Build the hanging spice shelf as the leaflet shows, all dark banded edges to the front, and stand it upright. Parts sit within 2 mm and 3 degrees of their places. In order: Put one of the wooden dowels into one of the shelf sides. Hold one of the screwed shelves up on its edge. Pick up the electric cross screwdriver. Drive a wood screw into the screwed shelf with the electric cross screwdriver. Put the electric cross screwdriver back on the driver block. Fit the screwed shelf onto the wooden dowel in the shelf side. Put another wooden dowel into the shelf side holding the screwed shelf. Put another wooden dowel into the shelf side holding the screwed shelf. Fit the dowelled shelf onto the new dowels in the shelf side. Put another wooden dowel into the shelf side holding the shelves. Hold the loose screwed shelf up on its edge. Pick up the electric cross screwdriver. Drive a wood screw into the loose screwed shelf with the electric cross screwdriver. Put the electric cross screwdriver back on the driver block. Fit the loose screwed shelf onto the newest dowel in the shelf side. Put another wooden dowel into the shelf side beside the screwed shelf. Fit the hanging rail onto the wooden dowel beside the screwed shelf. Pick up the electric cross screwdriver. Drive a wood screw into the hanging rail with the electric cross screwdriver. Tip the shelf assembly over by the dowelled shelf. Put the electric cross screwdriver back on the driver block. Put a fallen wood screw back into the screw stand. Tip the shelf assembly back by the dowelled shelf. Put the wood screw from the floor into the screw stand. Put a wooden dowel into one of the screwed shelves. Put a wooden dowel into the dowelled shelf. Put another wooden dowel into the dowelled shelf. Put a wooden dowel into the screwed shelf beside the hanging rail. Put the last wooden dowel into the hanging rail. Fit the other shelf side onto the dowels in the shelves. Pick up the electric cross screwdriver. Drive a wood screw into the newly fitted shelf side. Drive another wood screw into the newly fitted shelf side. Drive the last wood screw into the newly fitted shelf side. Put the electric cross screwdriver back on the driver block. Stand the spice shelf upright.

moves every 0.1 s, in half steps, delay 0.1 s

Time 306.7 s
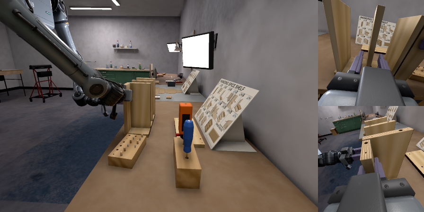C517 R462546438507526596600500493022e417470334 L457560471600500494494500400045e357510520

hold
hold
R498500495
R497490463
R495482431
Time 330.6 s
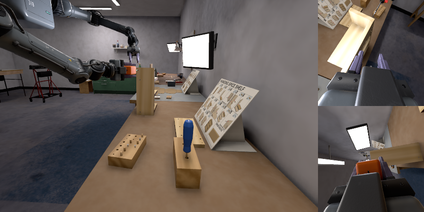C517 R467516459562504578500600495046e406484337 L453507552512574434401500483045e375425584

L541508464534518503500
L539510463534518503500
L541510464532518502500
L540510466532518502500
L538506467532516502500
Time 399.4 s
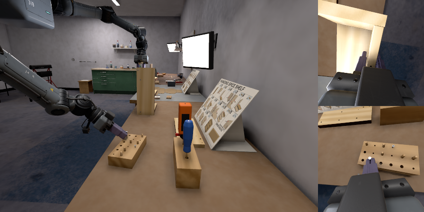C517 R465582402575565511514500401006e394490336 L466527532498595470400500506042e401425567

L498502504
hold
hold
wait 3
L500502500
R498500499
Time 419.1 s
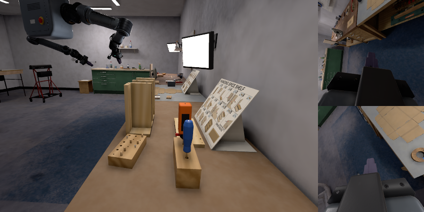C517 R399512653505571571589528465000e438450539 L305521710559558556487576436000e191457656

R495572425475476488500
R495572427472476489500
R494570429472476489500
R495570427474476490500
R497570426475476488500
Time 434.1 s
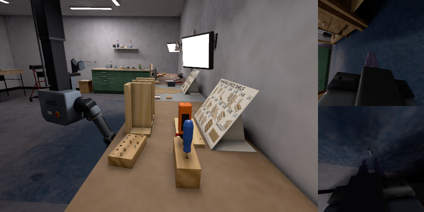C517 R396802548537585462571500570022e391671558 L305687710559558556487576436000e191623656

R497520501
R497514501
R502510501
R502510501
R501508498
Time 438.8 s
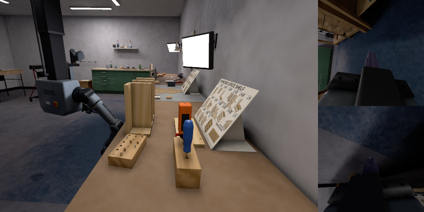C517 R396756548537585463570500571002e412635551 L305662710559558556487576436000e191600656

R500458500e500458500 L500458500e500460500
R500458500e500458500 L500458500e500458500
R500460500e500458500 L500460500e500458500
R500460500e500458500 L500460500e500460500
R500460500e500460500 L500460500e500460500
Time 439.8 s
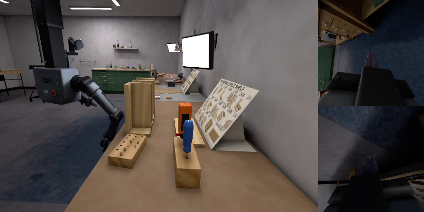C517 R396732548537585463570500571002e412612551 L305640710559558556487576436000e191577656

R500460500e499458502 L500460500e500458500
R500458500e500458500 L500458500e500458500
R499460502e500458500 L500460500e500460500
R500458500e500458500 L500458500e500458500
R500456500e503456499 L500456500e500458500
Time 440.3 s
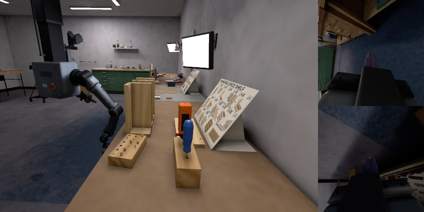C517 R396721548537585462570500571002e412601551 L305628710559558556487576436000e191565656

R500458500e500458500 L500458500e500458500
R500460500e500458500 L500460500e500458500
R500460500e500458500 L500460500e500458500
R500460500e500458500 L500458500e500458500
R500456500e502458501 L500456500e500458500
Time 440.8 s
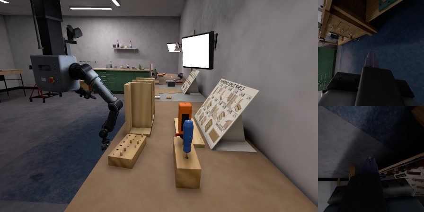C517 R396709548537585463570500571002e412589551 L305616710559558556487576436000e191553656

R500458500e502458501 L500458500e500460500
R500462500e500460500 L500462500e500460500
R500462500e498460499 L500462500e500460500
R498460499e500458500 L500460500e500460500
R500458500e500458500 L500458500e500460500
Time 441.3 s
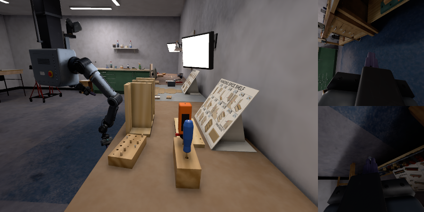C517 R396698548537585462570500571002e412578551 L305605710559558556487576436000e191542656

R500460500e500458500 L500460500e500460500
R500460500e500458500 L500460500e500458500
R500464500e499460502 L500464500e502460501
R500470500e496464503 L500468500e502464501
R500476500e496470503 L500476500e503472499
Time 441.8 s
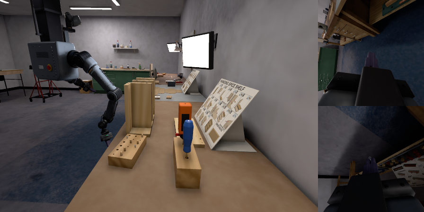C517 R396688548537585463570500571002e411567551 L305595710559558556487576436000e191531656

R500482500e499478502 L500484500e502480501
R500488500e500488500 L500490500
hold
hold
L501498498
R500496500 L501496498
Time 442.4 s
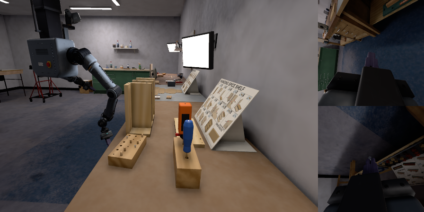C517 R396685548537585462570500571002e411564551 L305593710559558556487576436000e191528656

R500492500e503492499 L500492500e500494500
R500486500e500484500 L499484502e500486500
R500480500e500478500 L500478500e500478500
R500474500e500472500 L500474500e500474500
R500466500e500466500 L500466500e500468500
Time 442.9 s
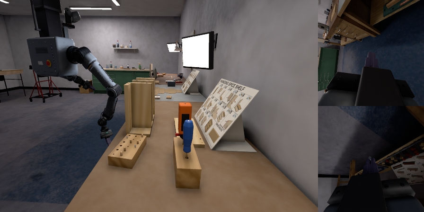C517 R396682548537585463570500571002e411560551 L305589710559558556487576436000e191524656

R500460500e503460499 L500460500e500460500
R500454500e504458497 L500456500e500458500
R500448500e506454496 L500450500e498456499
R500452500e503456499 L500452500e498456499
R499458502e502458501 L499456502e500458500
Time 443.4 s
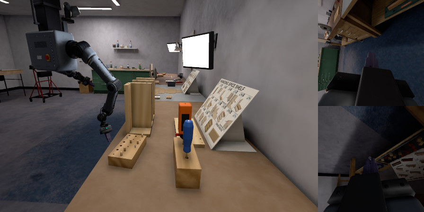C517 R396669547537585463570500571002e412548551 L305576710560557556487576436000e191512656

R499460502e500460500 L499460502e500460500
R500460500e500460500 L500460500e500460500
R501460498e500460500 L501460498e500460500
R500462500e500460500 L500462500e500460500
R500460500e500460500 L499460502e500460500
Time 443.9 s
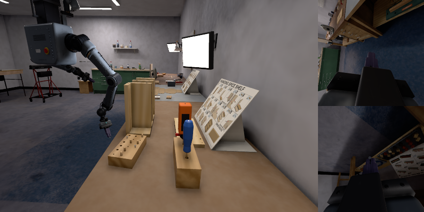C517 R396658548537585462570500571002e412537551 L305565710559558556487576436000e191501656

R500462500e500460500 L500462500e500460500
R500460500e500460500 L500460500e500460500
R500460500e500460500 L500460500e500460500
R500460500e500460500 L500460500e500460500
R500458500e500458500 L500458500e500460500
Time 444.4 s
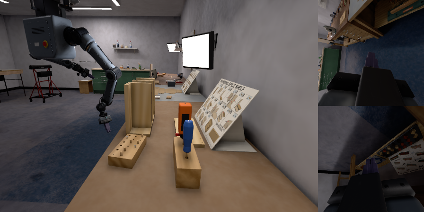C517 R396647548537585463570500571002e412526551 L305554710559558556487576436000e191490656

R500458500e500458500 L500458500e500458500
R500458500e500458500 L500458500e500458500
R500460500e500458500 L500458500e500458500
R500460500e500458500 L500460500e500458500
R500458500e500458500 L500458500e500458500
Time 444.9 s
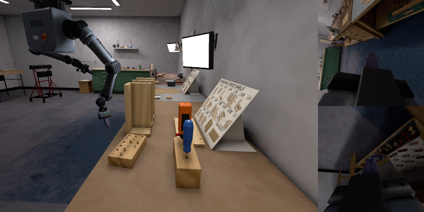C517 R396636548537585463570500571002e412514551 L305542710559558556487576436000e191478656

R500458500e500458500 L500458500e500458500
R500458500e502458501 L500458500e500458500
R500460500e500460500 L500460500e500460500
R500458500e501458498 L500458500e500460500
R500460500e500458500 L500460500e500460500
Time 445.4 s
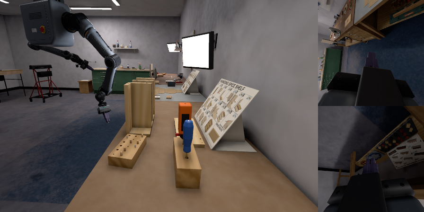C517 R396624548537585463570500571002e412502551 L305531710559558556487576436000e191467656

R500460500e500458500 L500460500e500460500
R500460500e500458500 L500460500e500458500
R500458500e500458500 L500458500e500458500
R500458500e502458501 L500458500e500458500
R499460502e500460500 L500460500e500460500
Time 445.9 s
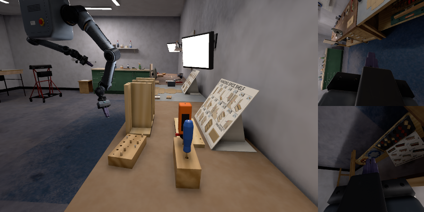C517 R396613548537585463570500571002e412491551 L305520710559558556487576436000e191456656

R500460500e500460500 L500460500e500460500
R500460500e500460500 L500460500e500460500
R500458500e502458501 L500458500e500460500
R500460500e500458500 L500460500e500460500
R500460500e500458500 L500460500e500458500
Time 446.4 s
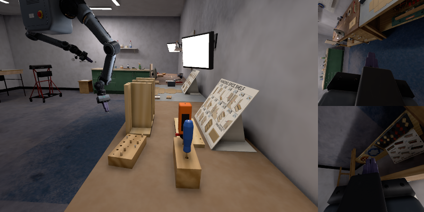C517 R396601548537585463570500571002e412480551 L305508710559557556487576436000e191444656

R500462500e500460500 L500462500e502460501
R500466500e497462501 L500466500e502462501
R500472500e494466504 L500472500e503466499
R498478499e496474503 L500478500e503474499
R500486500e500484500 L500486500e502484501
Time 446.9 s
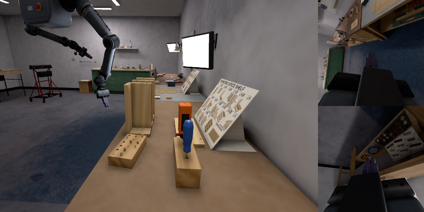C517 R396592548537585462570500571002e411470551 L305499710559558556487576436000e191435656

R501492498e503492499 L501492498
hold
hold
hold
B500498497
B500493491
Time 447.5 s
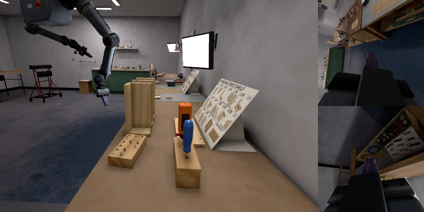C517 R396591547537585462570500571002e411470551 L305498710559558556487576436000e191434656

B499486482
B499479473
L503500499 B498472464
B498467457
B497461449
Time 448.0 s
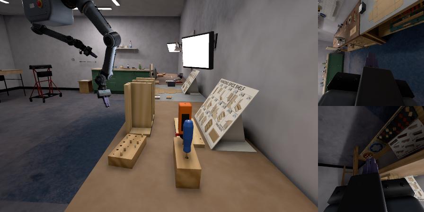C517 R403591533534585459577500564002e420470532 L329498704565557550481576438000e214434662

B497456443
B496451437
B496448431
B495445427
B494442424
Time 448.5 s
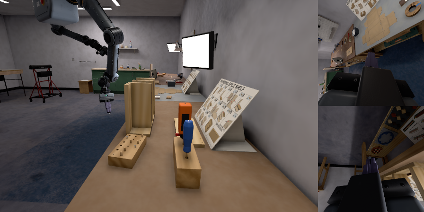C517 R416591495523585452590500544002e432470488 L384498679575557533467576444000e265434665

B494440422
B494439420
B494439420
B494440420
R500500500 B494441422
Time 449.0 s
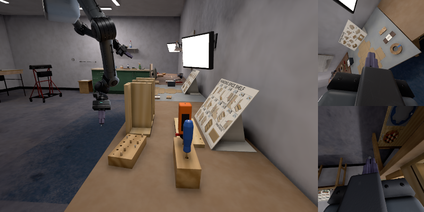C517 R418591444507585447599500514002e432470433 L443498629581557509451576457000e326434652

B495443425
B495446429
B496450434
B496454439
B497458445
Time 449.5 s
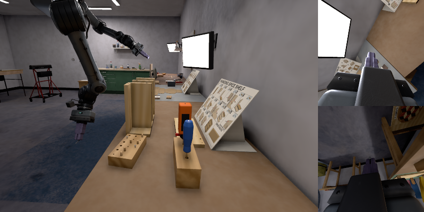C517 R407591400493585447599500487002e417470386 L481498570581558487441576472000e373434626

B498464452
R499500502 B498470460
B499476469
B499482477
B500489486
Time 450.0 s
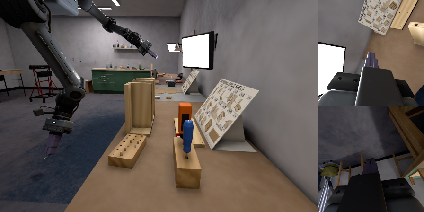C517 R395591376485585449596500471002e405470364 L495498533578558474438576481000e395434607

B500496494
hold
hold
hold
hold
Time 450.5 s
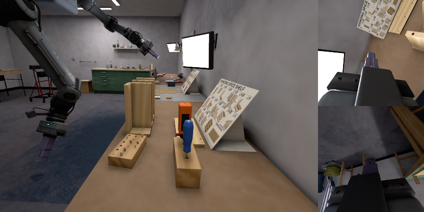C517 R394591374484585450595500470002e404470362 L497498529577558473437576482000e396434606

hold
hold
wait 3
R520496500510508489500
R539492501518516480500
R547488498520518476500
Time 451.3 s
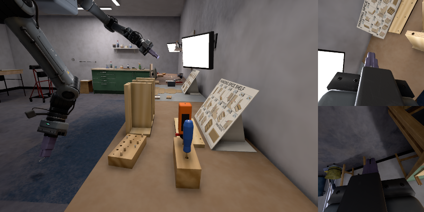C517 R398590374488589456593495464002e404466357 L497498529577558473437576482000e396434606

R546490502523518475500
R547490502523518473500
R548488501522518473500
R548488501521518474500
R547488500523518475500
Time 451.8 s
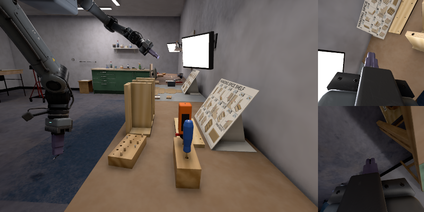C517 R411587374504597475583483446002e402455346 L497498529577558473437576482000e396434606

R548488501523518475500
R547488500521518474500
R548486501521518474500
R549486499521518474500
R549486499521518474500e493488490
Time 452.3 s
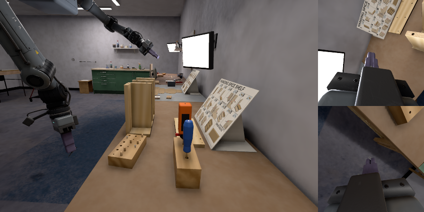C517 R424583374524597492567478429002e398449340 L497498529577558473437576482000e396434606

R547486500521518474500
R549484499521518474500
R546486497523518475500
R547484498523518475500
R547484498521520474500
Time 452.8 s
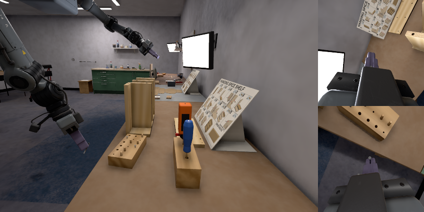C517 R437579374546589505548480414002e396448339 L497498529577558473437576482000e397434606

R549484499521520474500
R547484500521518474500
R547482498521518474500
R546482497521518474500
R546484495521518474500
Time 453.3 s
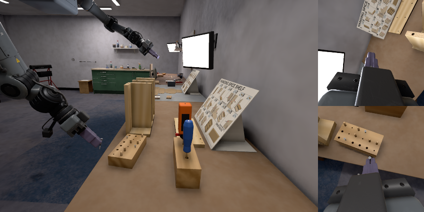C517 R451574373567573511527490404002e393453342 L497498529577558473437576482000e397434606

R546488495520518476500e498532523
R541510497516516479500
R532528497513512482500
R515524501509508491500
hold
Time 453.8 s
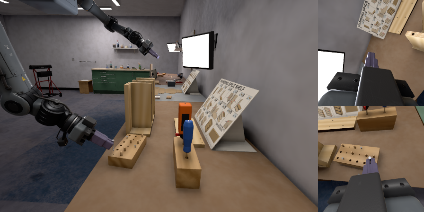C517 R460577373580558512514500401002e391464351 L497498529577558473437576482000e397434606

hold
hold
hold
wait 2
R500504500
R497508501
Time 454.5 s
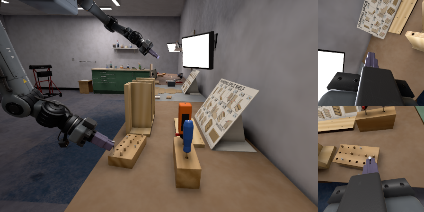C517 R460577372580559511514500401002e391464351 L497498529577558473437576482000e397434606

R496508503
R499508502
R502508501
R500508500
R498508499
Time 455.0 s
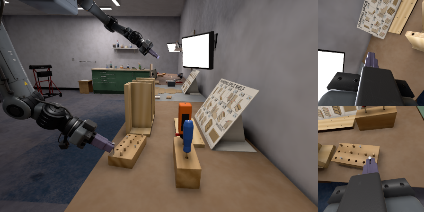C517 R460579373580558511514500401002e391466353 L497498529577558473437576482000e397434606

R499508497
R500508500
R502508501
R500506500
R500502500
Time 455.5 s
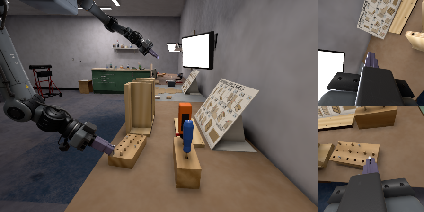C517 R460582372580559511514500401002e391468355 L497498529577558473437576482000e397434606

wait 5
R502500501
hold
hold
R501500503501500498518
hold
hold
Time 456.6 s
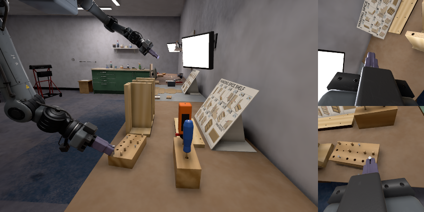C517 R460582372581558511513500401002e391469356 L497498529577558473437576482000e397434606

hold
hold
R500500500
hold
hold
